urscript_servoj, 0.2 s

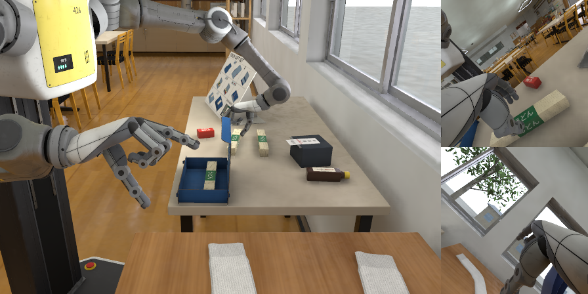R joints -11 57 -3 125 12 -15 35, 578 -399 302, 75 14 -64, 58 31 75, 74, tips 9 -10 133, 16 112 134, 7 47 80, -11 44 71. L joints 71 54 -125 50 -46 98 -1, 479 454 65, -29 -3 -96, 95 10 -29, 47, tips 13 -19 134, 26 -82 136, 7 -83 135, -11 -44 71. Torso joints 785. Base. Camera 810 -899 573, -26 89 -39, 96 28 0
servoj([-0.1886, 1.0007, -0.0438, 2.1886, 0.2082, -0.2586, 0.6066]) # right
rq_move(73) # right
set_thumb([0.009, -0.010, 0.133]) # right
set_index([0.016, 0.112, 0.134]) # right
set_middle([0.007, 0.047, 0.080]) # right
set_ring([-0.011, 0.044, 0.071]) # right
servoj([1.2378, 0.9341, -2.1839, 0.8776, -0.7992, 1.7167, -0.0137]) # left
rq_move(139) # left
set_thumb([0.013, -0.019, 0.134]) # left
set_index([0.026, -0.082, 0.136]) # left
set_middle([0.007, -0.083, 0.135]) # left
set_ring([-0.011, -0.044, 0.071]) # left
set_torso([0.785])
set_base([0.000, 0.000, 0.0000])

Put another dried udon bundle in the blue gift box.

rq_move(74) # right
set_thumb([0.009, -0.011, 0.133]) # right
set_index([0.016, 0.112, 0.135]) # right
set_ring([-0.011, 0.044, 0.070]) # right
servoj([1.2249, 0.9214, -2.1832, 0.8523, -0.7972, 1.7186, -0.0241]) # left
set_base([0.000, 0.000, -0.0002])
